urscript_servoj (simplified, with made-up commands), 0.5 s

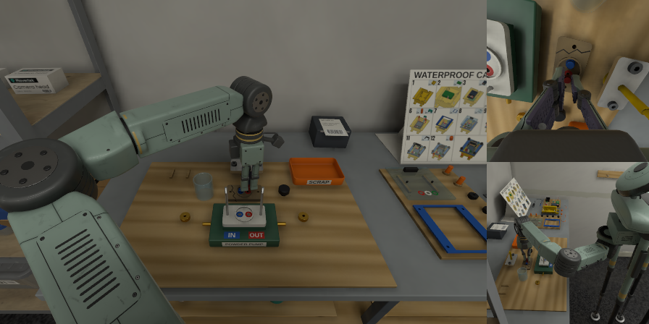R joints -54 107 84 106 72 91 25, 698 -14 917, 0 0 -100, 98 20 0, 10. Torso joints 617. Base. Head 0 39. Camera 242 0 1358, 78 0 -63, 0 -100 0
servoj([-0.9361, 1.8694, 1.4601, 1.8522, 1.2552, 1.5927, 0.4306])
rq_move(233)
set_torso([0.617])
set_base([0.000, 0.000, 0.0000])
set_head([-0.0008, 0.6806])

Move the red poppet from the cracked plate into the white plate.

servoj([-1.1090, 1.9357, 1.2802, 2.0455, 1.1163, 1.6494, 0.3584])
rq_move(242)
set_base([0.000, 0.000, 0.0001])
